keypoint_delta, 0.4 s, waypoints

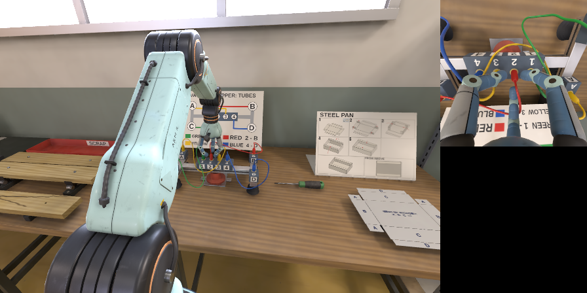R -51 437 764, -4 100 2, -79 -5 62, 29, tips 0 -22 146, 19 11 146, -20 12 147. Base. Camera 578, -1 47 88, 100 3 0

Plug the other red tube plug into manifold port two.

R500473500497499503504499498t500500501i500500500m501499500
